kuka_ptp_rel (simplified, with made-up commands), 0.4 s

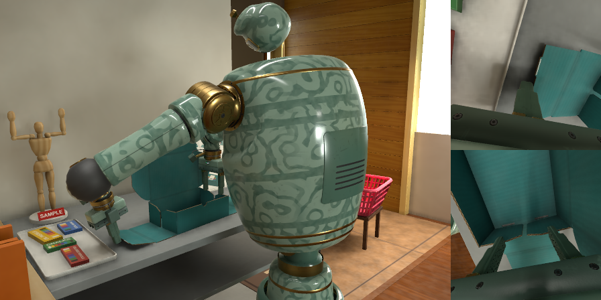R joints 93 19 -105 94 107 -87 7, 470 -52 807, 0 1 -100, 100 10 0, 75. L joints 28 63 -38 100 99 -84 53, 425 358 740, 4 -26 -97, 10 -96 26, 0. Torso joints 273. Base. Camera -623 766 1209, 77 -62 -18, -63 -78 -2

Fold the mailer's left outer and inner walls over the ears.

R: PTP_REL {A1 -0.02, A2 0.04, A3 0.01, A4 -0.02, A5 0.00, A6 0.02, A7 -0.07}
R: GRIP(75.6)
L: PTP_REL {A1 -3.31, A2 1.70, A3 4.56, A4 -2.26, A5 12.30, A6 4.95, A7 -10.98}
L: GRIP(0.2)
